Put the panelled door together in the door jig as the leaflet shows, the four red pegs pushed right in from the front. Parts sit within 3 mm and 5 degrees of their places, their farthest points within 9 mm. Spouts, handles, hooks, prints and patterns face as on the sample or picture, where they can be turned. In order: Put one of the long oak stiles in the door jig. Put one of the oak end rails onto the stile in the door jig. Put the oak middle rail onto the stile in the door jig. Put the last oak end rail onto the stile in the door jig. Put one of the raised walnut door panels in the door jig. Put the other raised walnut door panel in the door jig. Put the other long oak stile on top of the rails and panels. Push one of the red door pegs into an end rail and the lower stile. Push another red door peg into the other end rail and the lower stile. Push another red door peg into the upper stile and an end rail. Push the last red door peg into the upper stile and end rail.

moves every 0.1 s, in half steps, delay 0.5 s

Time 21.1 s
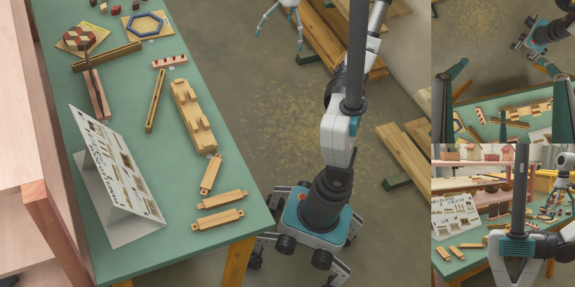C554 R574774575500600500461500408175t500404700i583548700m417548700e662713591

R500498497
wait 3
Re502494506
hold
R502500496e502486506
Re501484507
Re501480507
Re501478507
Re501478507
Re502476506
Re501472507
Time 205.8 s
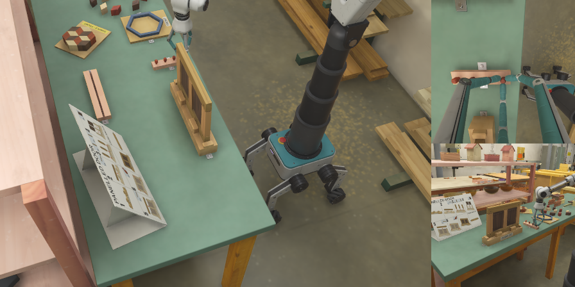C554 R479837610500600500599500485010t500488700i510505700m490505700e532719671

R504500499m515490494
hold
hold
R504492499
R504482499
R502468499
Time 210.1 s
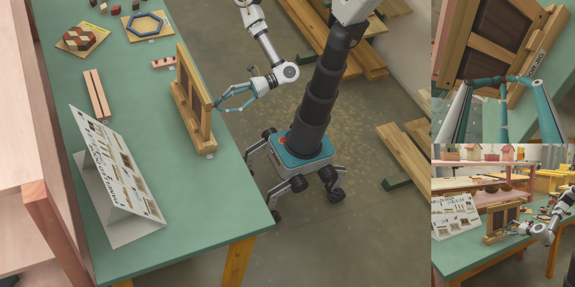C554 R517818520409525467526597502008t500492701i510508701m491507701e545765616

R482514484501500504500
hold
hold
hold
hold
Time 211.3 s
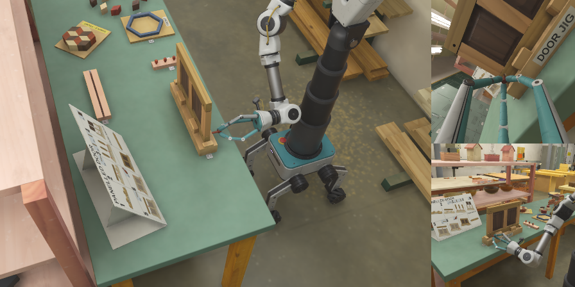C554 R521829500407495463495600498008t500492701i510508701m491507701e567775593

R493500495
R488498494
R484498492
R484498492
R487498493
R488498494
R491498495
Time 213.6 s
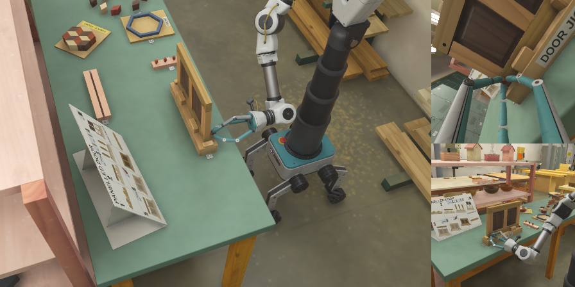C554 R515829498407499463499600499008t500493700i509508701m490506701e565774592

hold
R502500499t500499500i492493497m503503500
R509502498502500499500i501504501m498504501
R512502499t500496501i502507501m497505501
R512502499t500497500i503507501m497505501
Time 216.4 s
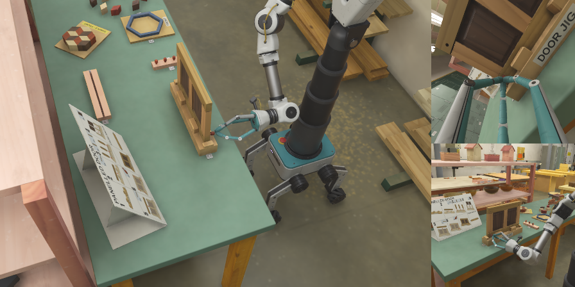C554 R518829499407500463500600500000t500495700i505503700m495503700e565775594

R468498492
R474498493t500506498i493497498m507497498
R481498495m507498498
R483498495
hold
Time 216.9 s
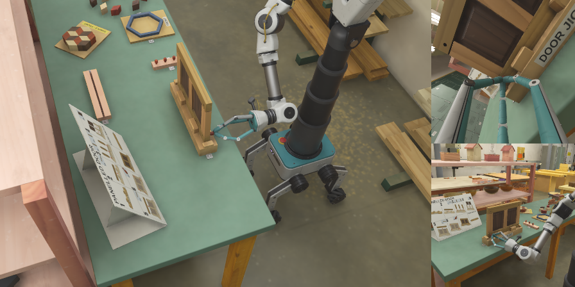C554 R516829498407500463500600500000t500494700i505502699m495502700e564774593

hold
R498498501t500506497m506499498
R515498506e495498504
R531490514502498496500t500505498i494497498
R544476517505496491500
R529450518511492481500
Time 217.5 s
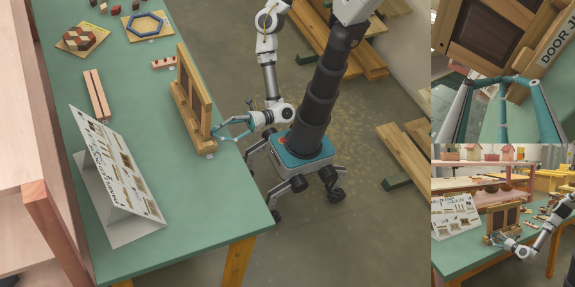C554 R514829498407500463500600500000t500493700i505501699m496501699e564774593

R506426513515486473500
R486408511517484466500
R480400510519484462500e399428579
R483398511519484460500e410424570
R487398513519484460500e420422563
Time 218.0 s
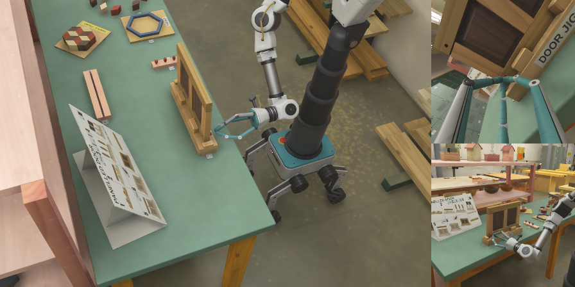C554 R518827500408505462504600502000t500494699i505503700m495503699e561773596

R490398516519486460500e430426557
R492400516519488460500e439426548
R495400519521490458500e444424539
R496404518521492458500e447420529
R494408515521494458500
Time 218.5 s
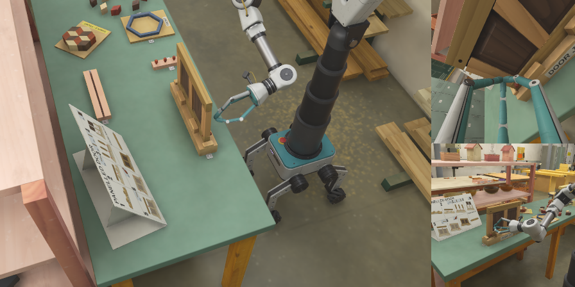C554 R515810502418534455530594517000t500494699i505503700m495503699e542761612

R491416512522494457500
R489422506522496457500
R488430501523498459500
R485438494525502460500
R483446488526504459500
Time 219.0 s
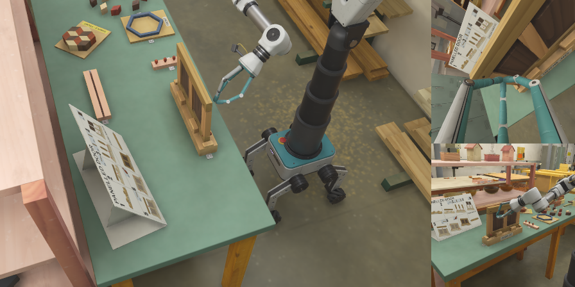C554 R514791507437564456555577533000t500494699i505503700m495503699e528745622

R480454480528506461500
R477460475528506461500
R477466470529508462500
R475472469529510462500
R474476467527510463500
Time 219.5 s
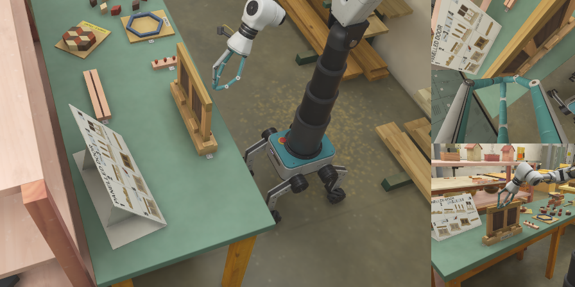C554 R512778508460586468574551544000t500494699i505503700m495503699e520728620

R472484468525508467500
R475498474519506475500
R480514480
R485514491
R495508497502500499500
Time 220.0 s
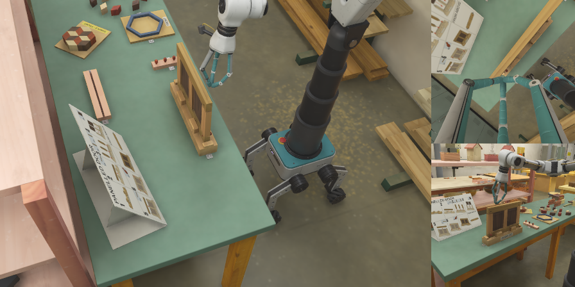C554 R508771504486598489587517547000t500494699i505503700m495503699e518716604

R500502500
hold
hold
hold
hold
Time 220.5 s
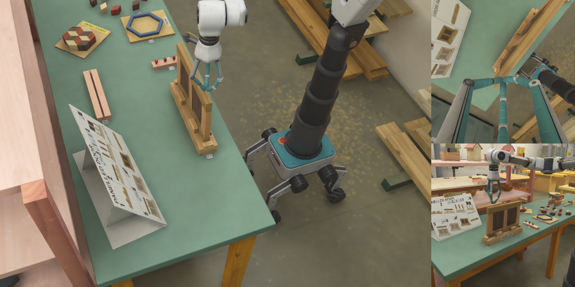C554 R503772500500600500589500545000t500494699i505503700m495503699e520711590

R503502498
R503508498
R503518498500502503500
R503526498
R503528498i494496497
R503526498
R503522498
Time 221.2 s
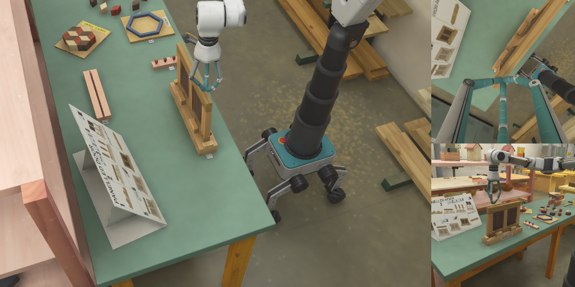C554 R503773500501600500589499545000t500494699i505503700m495503699e520711590

R503518498
R503516500t500509496i489493495m512494495
R503518500t500520492i476486488m524486488
Rt500529486i464479479m536480479
hold
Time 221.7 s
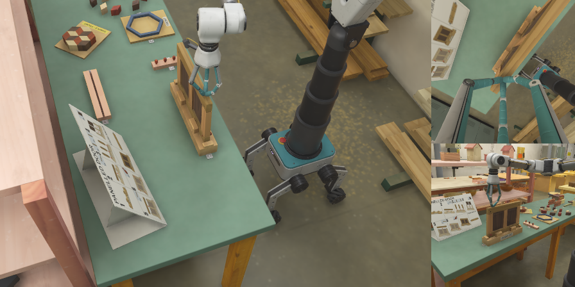C554 R503778500500600500590501544000t500494699i505502699m495503699e521714590

Rt500528487m535480480
Rt500528487i464480480m536479480
hold
hold
R501520502
R501522502
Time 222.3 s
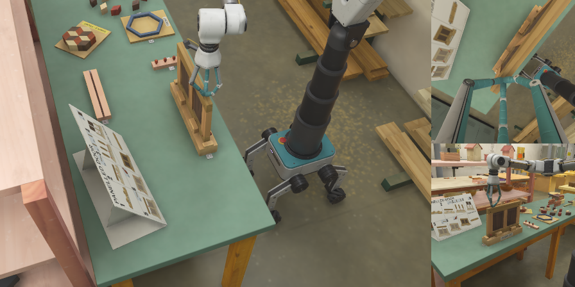C554 R503779500499600499590501544000t500496698i504502698m497502698e521715590

R502526503
R502528503
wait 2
R501520502t500525489i468482483m531482483
R501508502t500509496i486492493m514492493
R501490504t500490500i506504500m493503500
R500470513502502499500t500484501i514508501m486508501
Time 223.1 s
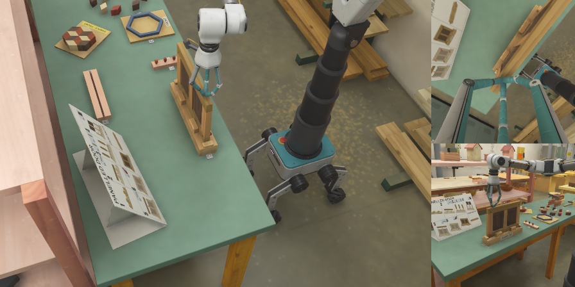C554 R503779500499600499590501544000t500496698i504502698m497502698e521715590

R499458534500508500500
R499454557500512500500
R494468589500518500500
R489480613500522500500
R488490627500526500500
R487494632502526499500e489504625
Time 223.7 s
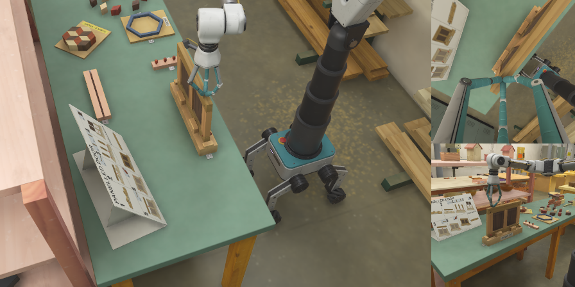C554 R503778501500600500590500544009t500488698i509505698m491505698e521714591

R490498633502526499500
R491506631502526499500
R493516630502526499500
R495524629502526499500
R495532626502524499500
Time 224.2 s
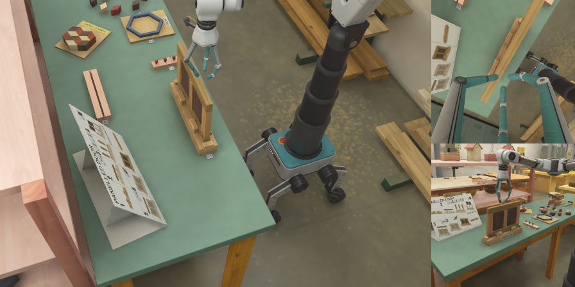C554 R501771520499600499595501531027t500480699i518510699m483510699e517714610

R491540621500522500500
R481550614500520500500
R472560606500518500500
R461570596503514500500
R452580588503512500500
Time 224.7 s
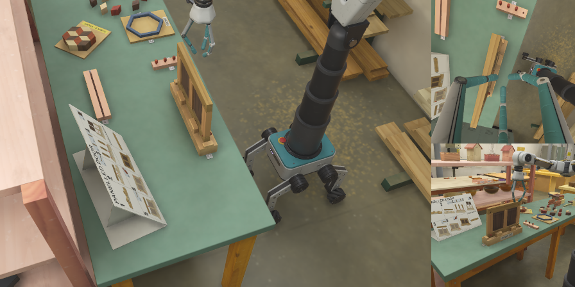C554 R498774549500600499599501512027t500480699i518510699m483510699e518716637

R447586585501510502500
R443588583500510500500
R443588583500510500500
R443588583501510502500
R445588582501510502500e519512524
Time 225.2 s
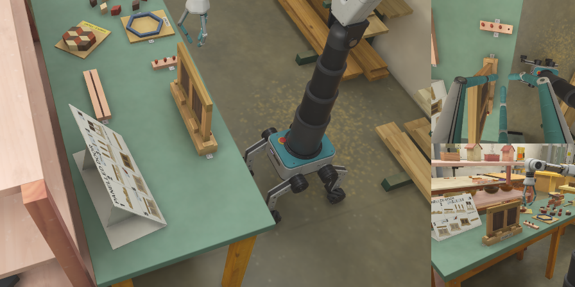C554 R493785573500600499600500497027t500480699i518510699m483510699e525720659

R445586579500508503500
R453584570500508503500
R460578557
R477566536501504502500
R490550516
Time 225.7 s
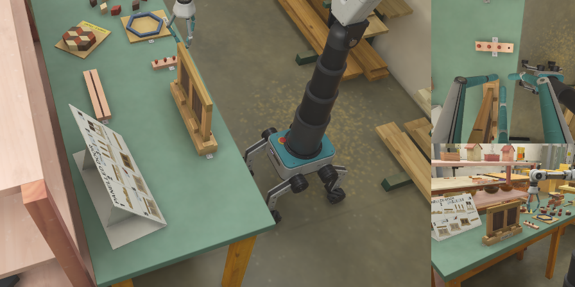C554 R481805592500600500599500490027t500480699i518510699m483510699e531724668

R498530504
R503514500
hold
hold
hold
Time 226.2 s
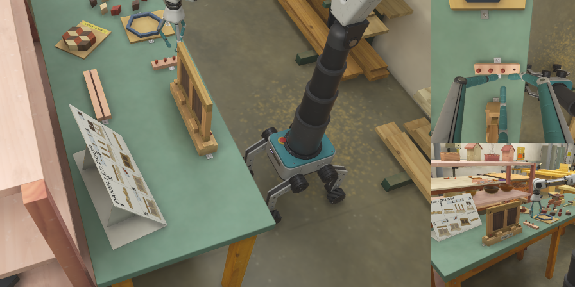C554 R470823606500600500599500485027t500480699i518510699m483510699e534727669

hold
hold
R503496498
R503494498
hold
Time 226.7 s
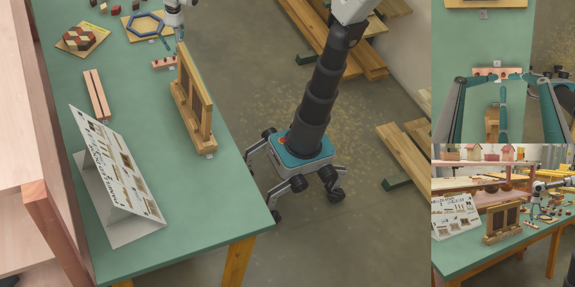C554 R470827607499600500599501484027t500480699i518510699m483510699e534729668

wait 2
R502508499
R500520500
R500532500499500498500
R500536500
R502536499
R503532498
R504522499
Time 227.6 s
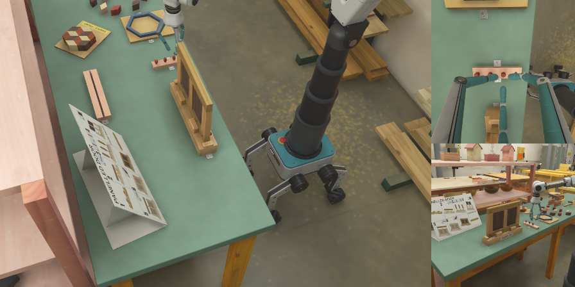C554 R470827607499600500599501484027t500480699i518510699m483510699e534729668

R503514500
hold
hold
R503498498
hold
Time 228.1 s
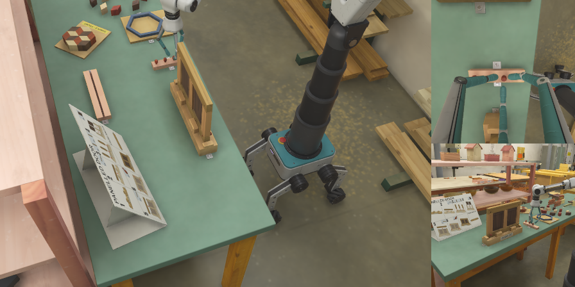C554 R469835607500600499599499484027t500480699i518510699m483510699e534733666

hold
Rt500507502i490495500m509494500
hold
Rt500509500i490494499m510494499
Rt500508498i491495498m509495498
Rt500508498i488493497m513494497
Rt500513497m513493496
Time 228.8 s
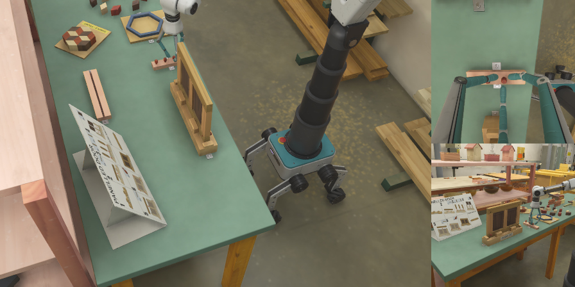C554 R469837607500600499599500484027t500480699i518510699m483510699e534734665

Rt500513497m515493495
Rt500515496m516492493
Rt500516495
Rt500518493m515490493
hold
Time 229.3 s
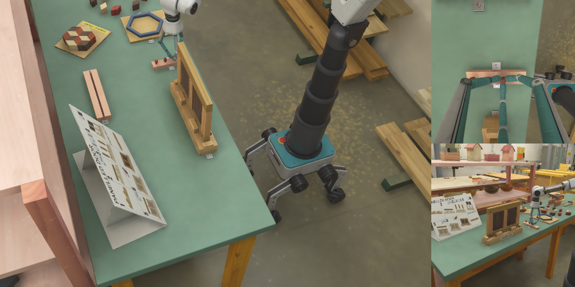C554 R470837607500600499599500484009t500488700i510506700m491505700e534734665

hold
R503490498
R503482498
R502466499
R503458500
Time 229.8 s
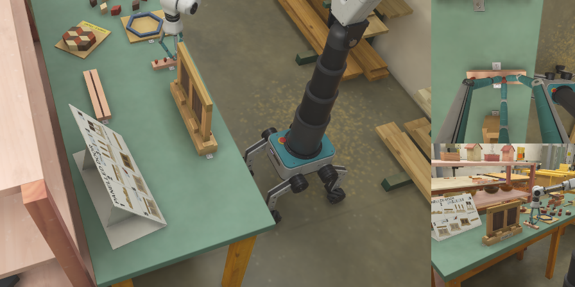C554 R469837607500600499599500484008t500492701i511507701m492507700e534734665

R503458500
R503468500
R502480499
hold
hold
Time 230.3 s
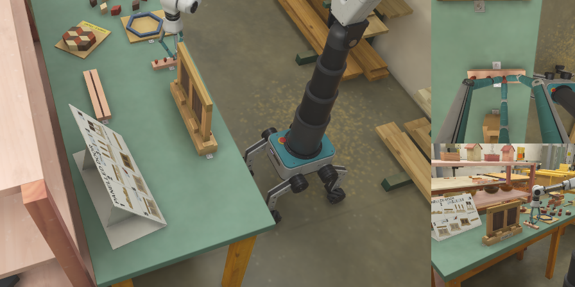C554 R470835607500600499599500484008t500493700i511508702m492508700e534733666

hold
R511494489497496510500
R520490477495490519500
R529488469493484531500
R532486467491482537500
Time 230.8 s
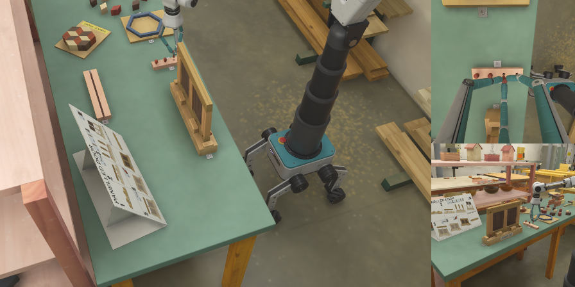C554 R469829607500600499599500484008t500493700i511508702m492508700e534730668

R535490470492484542500
R535492473492488545500
R533496477492490545500
R532498480492490545500
R530500479493490546500
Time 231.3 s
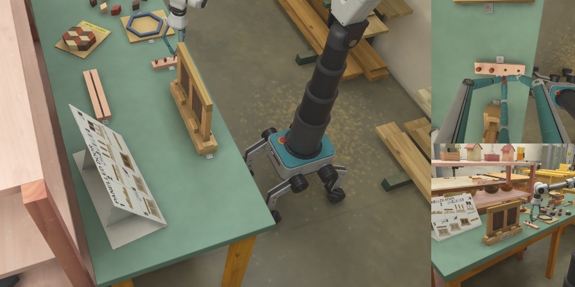C554 R471828603488599497599511490008t500493700i511508702m492508700e537730672

R531500481493490546500
R531502481493490546500
R531502481491490547500e541530516
R528502481493490549500
R528502481493490549500
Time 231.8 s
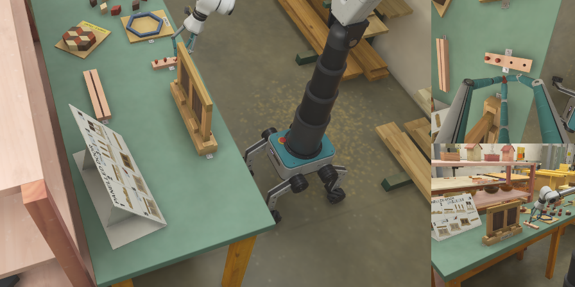C554 R476827598458590489591542497008t500493700i511508702m492508700e546733681

R531502475494490548500
R535504470494492548500
R539504462494492548500
R543506454494492548500
R548506445497492548500
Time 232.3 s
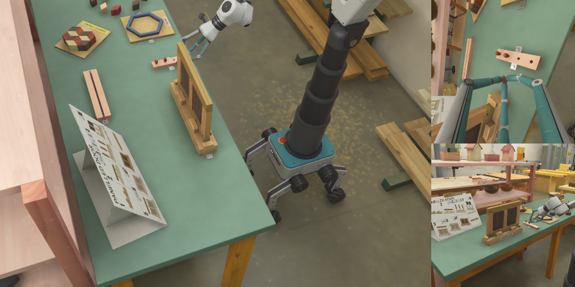C554 R480826593431570482571571500008t500493700i511508702m492508700e555740685

R552508436497492548500
R557508427497494548500
R559510423497494548500e521574420
R550510425498496542500e516566416
R534512433500496536500
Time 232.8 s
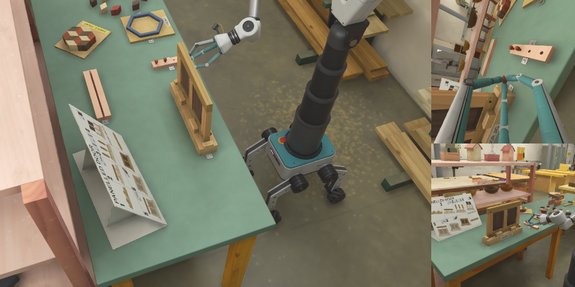C554 R486826586413541475543590501008t500493700i511508702m492508700e562752682

R509514450500498523500
R491514469
R486510486
hold
hold
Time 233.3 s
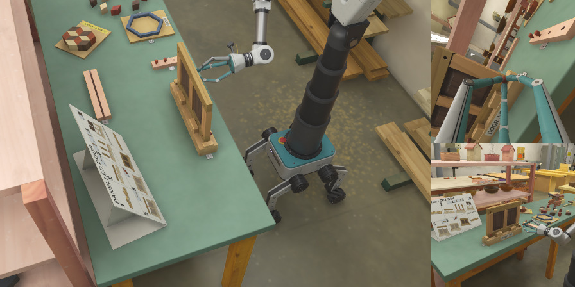C554 R496826570405509471510600500008t500493700i511508702m492508700e568768666

hold
hold
R498498497
R493498495501498502500
R487498493
